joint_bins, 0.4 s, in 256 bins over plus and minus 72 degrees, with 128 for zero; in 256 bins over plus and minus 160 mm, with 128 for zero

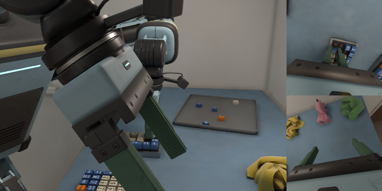R joints -24 146 61 79 -71 55 18, 690 -207 209, 52 22 -83, 39 -92 1, 110. L joints 140 52 -107 125 -83 81 97, 422 216 36, 0 0 -100, 43 -90 0, 17. Torso joints 341. Base. Camera 805 -443 363, -50 82 -28, 85 52 1

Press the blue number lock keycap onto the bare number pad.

128 128 128 128 128 128 128 255 128 127 128 128 128 129 128 75 128 128 128 128
